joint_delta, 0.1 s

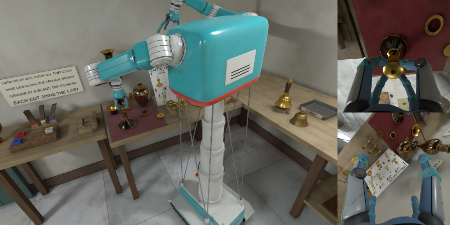R joints 89 39 -46 105 85 -104 95, 444 -73 545, 31 16 -94, 93 -26 26, 126, tips 0 -73 123, 72 0 123, 0 72 123, -72 0 123. L joints 57 50 -75 77 -102 70 -25, 501 314 150, 0 0 -100, 43 -90 0, 37, tips 0 24 121, 25 0 122, 0 -26 122, -25 0 122. Torso joints 598. Base. Camera -555 665 735, 70 -47 -53, -60 -80 -9

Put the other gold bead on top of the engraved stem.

Ri500500500 L497496499494498495498485t500471482i460500470m500541471r540500470
